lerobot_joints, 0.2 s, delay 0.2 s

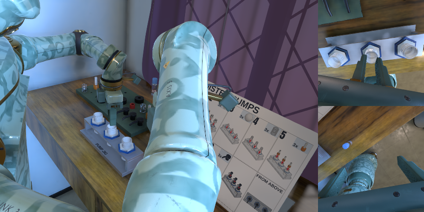R joints 125 53 -82 116 -117 134 -163, 441 -234 283, 0 0 -100, 0 -100 0, 110. L joints 96 48 -80 130 129 -119 123, 410 173 121, 0 0 -100, 1 -100 0, 20. Torso joints 199. Base. Camera 275 -570 614, 32 80 -50, 94 -33 8
{"right_j1.pos": 125.5, "right_j2.pos": 53.3, "right_j3.pos": -82.4, "right_j4.pos": 116.0, "right_j5.pos": -117.3, "right_j6.pos": 134.0, "right_j7.pos": -163.0, "right_grip.pos": 100, "left_j1.pos": 96.3, "left_j2.pos": 47.6, "left_j3.pos": -79.7, "left_j4.pos": 130.4, "left_j5.pos": 128.7, "left_j6.pos": -119.2, "left_j7.pos": 123.0, "left_grip.pos": 18, "t1.pos": 199.2, "forward.pos": 0.0, "left.pos": 0.0, "turn_left.pos": 0.0}

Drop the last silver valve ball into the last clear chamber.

{"right_j1.pos": 125.5, "right_j2.pos": 53.3, "right_j3.pos": -82.4, "right_j4.pos": 116.0, "right_j5.pos": -117.3, "right_j6.pos": 134.0, "right_j7.pos": -163.0, "right_grip.pos": 100, "left_j1.pos": 99.8, "left_j2.pos": 51.8, "left_j3.pos": -77.2, "left_j4.pos": 116.4, "left_j5.pos": 133.8, "left_j6.pos": -123.1, "left_j7.pos": 110.7, "left_grip.pos": 22, "t1.pos": 199.2, "forward.pos": -0.1, "left.pos": -0.1, "turn_left.pos": 0.0}
